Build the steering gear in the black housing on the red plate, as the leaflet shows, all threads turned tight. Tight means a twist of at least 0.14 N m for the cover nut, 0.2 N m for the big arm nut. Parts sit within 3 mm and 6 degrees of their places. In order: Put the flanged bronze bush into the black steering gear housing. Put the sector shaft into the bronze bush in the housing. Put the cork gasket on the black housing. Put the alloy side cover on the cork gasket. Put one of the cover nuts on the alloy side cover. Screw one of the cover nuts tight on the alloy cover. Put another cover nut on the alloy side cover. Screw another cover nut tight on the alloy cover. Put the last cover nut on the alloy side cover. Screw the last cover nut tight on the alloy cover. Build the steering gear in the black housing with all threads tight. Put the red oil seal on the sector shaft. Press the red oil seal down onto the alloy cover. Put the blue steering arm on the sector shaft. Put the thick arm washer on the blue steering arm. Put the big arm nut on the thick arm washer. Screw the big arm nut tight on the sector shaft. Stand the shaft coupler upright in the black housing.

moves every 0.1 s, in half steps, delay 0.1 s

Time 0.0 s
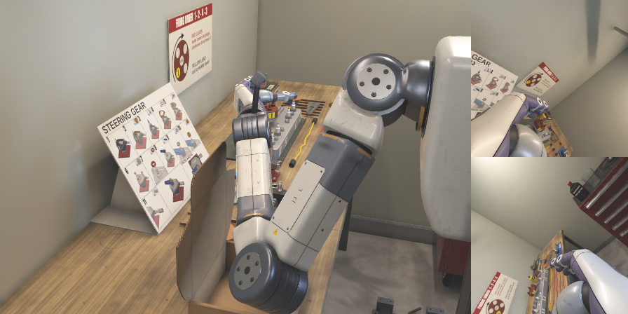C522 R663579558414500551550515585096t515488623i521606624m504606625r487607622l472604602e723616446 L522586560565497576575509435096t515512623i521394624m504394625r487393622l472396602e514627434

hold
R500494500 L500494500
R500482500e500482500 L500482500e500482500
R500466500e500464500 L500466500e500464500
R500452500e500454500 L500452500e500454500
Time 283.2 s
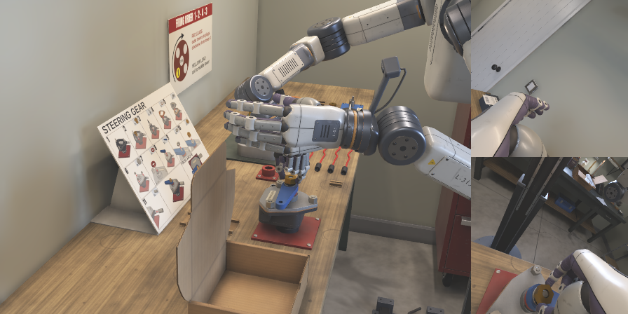C522 R536640557500600501575500434013t514526623i515566625m507543571r490540564l479539558e566571629 L509563460424497565565509575096t515512623i521394624m504394625r487393622l472396602e635605453

R499500504500608500500t504521494i504479493m500500497r500500497
R502500504500608500500t505524492i504477491m500500497r500500497l501500498
R503500502499604502500t506526490i504473489m500500497r500500497l500500498
R506500502499598502500m500500497r500500497l500500498
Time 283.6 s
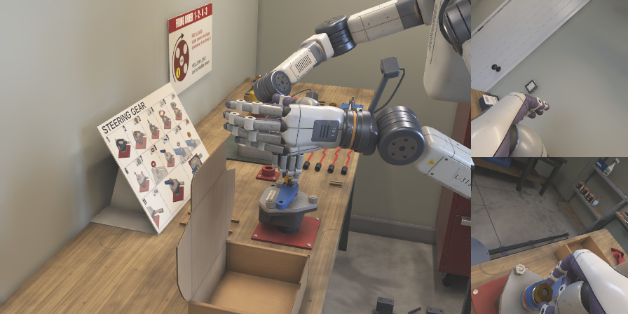C522 R535640558500600501512501401010t512529623i515565624m507543568r490540561l479540555e574571645 L509563460424497565565509575096t515512623i521394624m504394625r487393622l472396602e635604453

R507500500497592500500t507526491i505472489m500500497l500500498e551530542
R508498499498588499500m500500497r500501497l500501498e570578519
R508500499500594500500e579600500
R507500497500598500500t508527490m500501498l500501498
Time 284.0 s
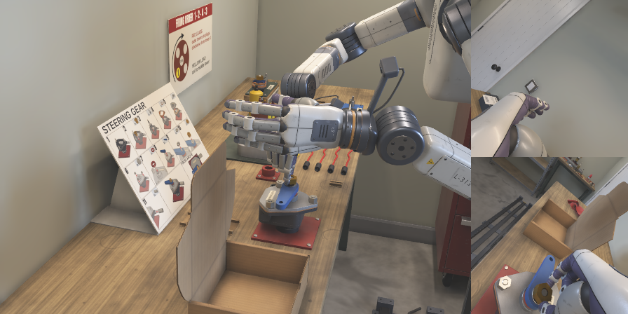C522 R536640558501600501450501413009t512530623i515564625m507543564r490541557l479541552e586582650 L508563461425497566565509575096t515512623i521394624m504394625r487393622l472396602e635604453

R508498496499594502500
R506498495499584502500r499501499l500501499
R505498494499560502500
R503498492499528502500
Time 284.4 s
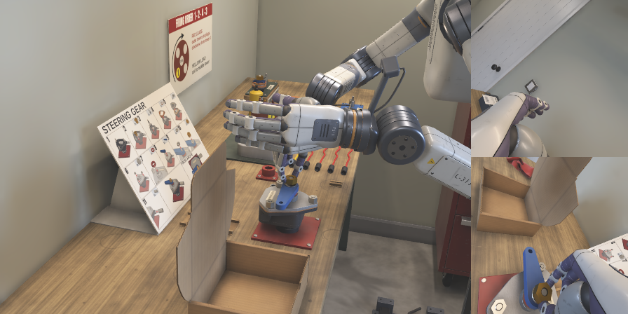C522 R536640558501600500412501453009t512530623i515564625m507544563r490541556l478542551e595595644 L509563461424497565565509575096t515512623i521394624m504394625r487393622l472396602e635604453

Rt509526490m500501499r500502499
R503498492
hold
Rt505518495i503482494
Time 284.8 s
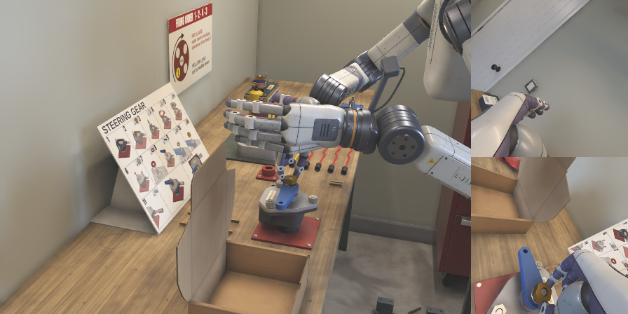C522 R536640559500600500410501456010t514530623i515563625m507545562r490543556l478542551e595596644 L509563461424497565565509575096t515512623i521394624m504394625r487393622l472396602e635604453

R504498491500496500500t501504499i501496499r500499500
R504498491500486500500t499499500i500502500
R503500492498466499500t500497500i500503500
R503500492498444499500t501494500i500506500m500499502r500500501l500500501
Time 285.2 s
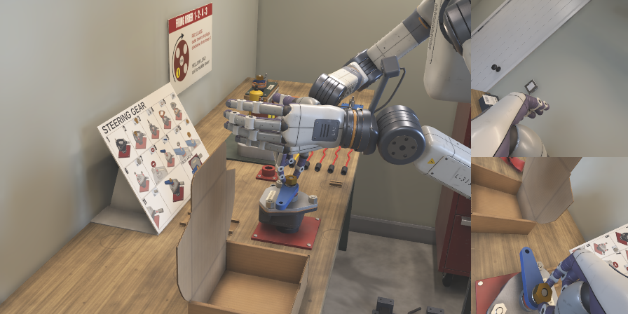C522 R536640558501600501415501447014t512527623i515567625m507545562r490542556l478542551e594594645 L509563461424497565565509575096t515512623i521394624m504394625r487393622l472396602e635604453

R502500497497422500500t503493500i501506500m500498506r500499502l501498503
R500498500497408500500t503494501i500505500m500498507r500498506l501497504
R498498503497406500500t502498501i500502500m499499507r500499504l500499503
R497498500498410499500m499500506l500499502
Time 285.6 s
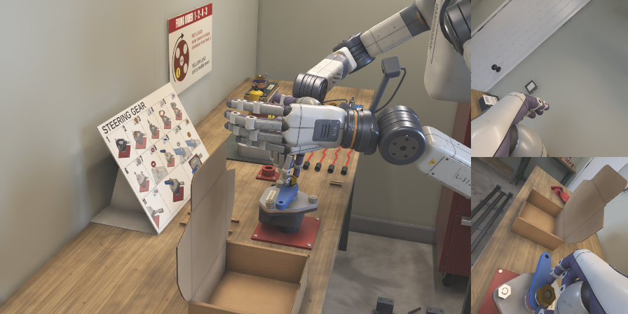C522 R537640558500600501460501408023t515520624i515573625m507543569r490540560l479540555e585580650 L509563461424497565565509575096t515512623i521394624m504394625r487393622l472396602e635604453

R498498499500410500500r500500502l500500502
R498498499500406500500t500501500
R501500498498402499500m500501502r500500502l500500502
R500498497498398499500r500500502
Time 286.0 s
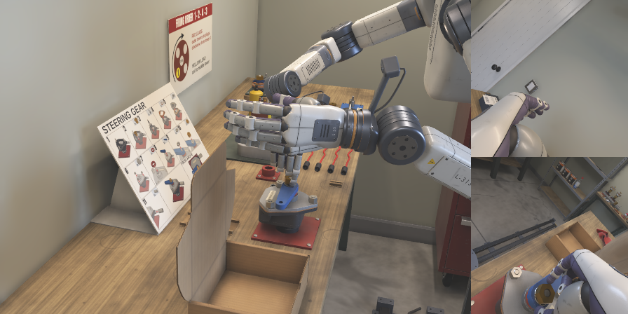C522 R536640558500600501524501403022t515521624i515573625m506543573r490540562l478540557e575575643 L509563461424497565565509576096t515512623i521394624m504394625r487393622l472396602e635604453

R501500498498396499500r500500502l500500502
R500500497500392500500r500500502
R500500497500392500500r500500502
R501500498500392500500l501500501e455474406
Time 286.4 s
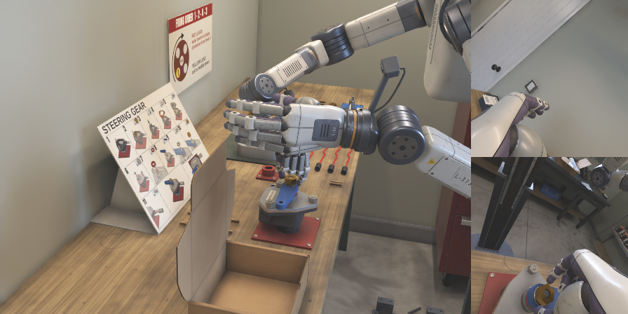C522 R536640557500600500584500445022t515521624i515573625m506544574r490540565l478540559e566573625 L509563461424497565565509576096t515512623i521394624m504394625r487393622l472396602e635604453

R500500500500402500500t500505500i500496500
R499500502502416501500
R499500502503442500500t500505500i500496500
R499500502503472500500t500504500i500496500
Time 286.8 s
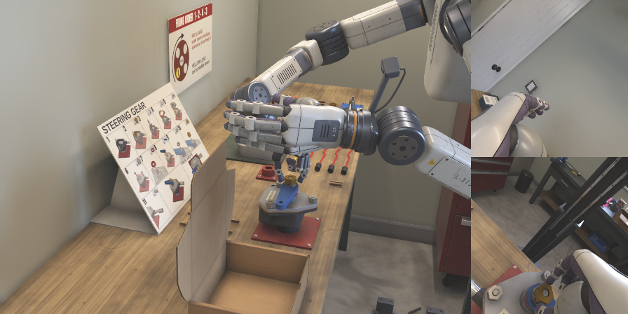C522 R536640557500600500600500500016t515526624i515570625m506544574r490540566l479539559e561569612 L509563460424497565565509575096t515512623i521394624m504394625r487393622l472396602e635605453

R500500500500506500500t500504500i500496500
R502502501500538500500t500504500i500496500
R502502501500568500500t500501500i500499500e516512553
R500502503502590501500t501512497i501489497m500500498r500500499l500500499
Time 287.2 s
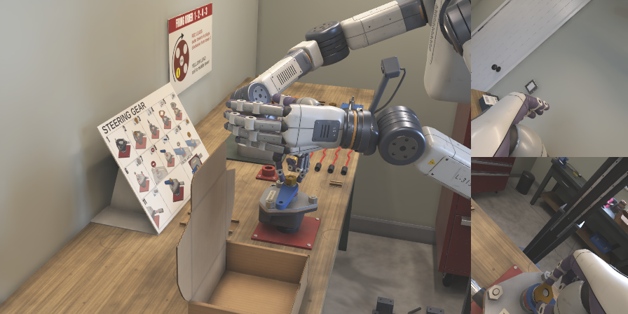C522 R536640557500600500598500479014t514527625i515567626m506544574r490540566l479539559e562571616 L509563460424497565565509575096t515512623i521394624m504394625r487393622l472396602e635604453

R500500503502600501500t503524491i503478492m500500497r500500497l500500497
R502500501499606502500t505531487i505471488m500500497e544520596
R502498501499606502500m500500497r500500497
R502498501499608502500t505530488i505471488m500500497r500500497l501501498
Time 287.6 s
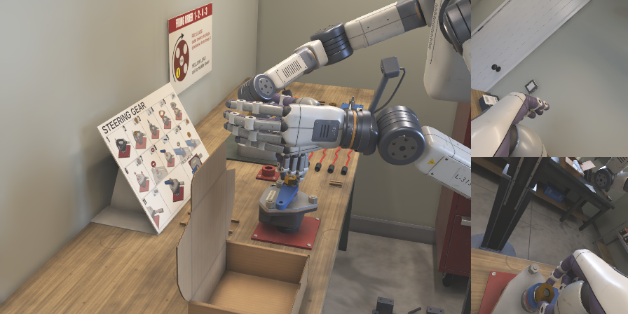C522 R536640557500600501560501420010t514530624i515566625m506544571r490540563l479540556e570574634 L509563461424497565565509575096t515512623i521394624m504394625r487393622l472396602e635604453

R500498500497606500500m500500497l501501498
R503498500497604500500m500500497r500500497l501501498
R504498498500602500500m500500497r500500497l500500498e557526551
R505498496500602500500t509530488m500500497l500500498e577570526
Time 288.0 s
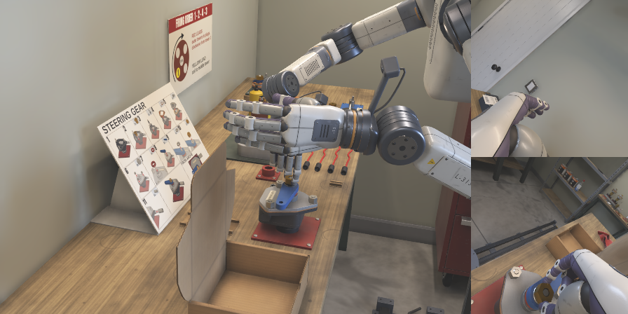C522 R536640558501600501491501400009t510530624i521565625m506544567r491540559l479541554e581578647 L509563461424497566565509575096t515512623i521394624m504394625r487393622l472396602e635604453

R504498498499602502500t511530488m500500497r499501497l500500498e585592502
R504498498499604502500
R502498497500606503500t513530488m500501498l500501499
R502498497502608501500
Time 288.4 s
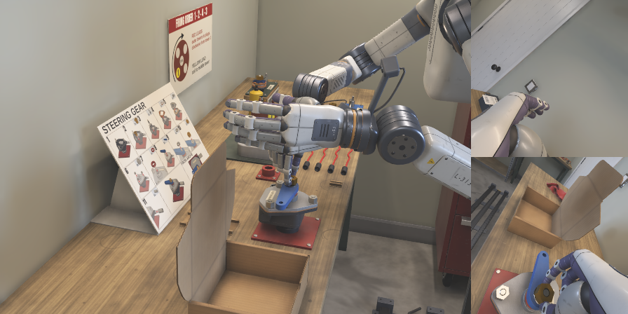C522 R536640558501600500428501430010t511530624i521565625m506544564r490541557l479541552e595595646 L509563461424497565565509575096t515512623i521394624m504394625r487393622l472396602e635605453

R504498495502610501500
R502498494500608503500t512531487m500500499r500502499l500501499
R502498494500600503500t507519494i498481493r500501500
R502498494500588500500t500503499i499497499m500500501r500499500l500499500
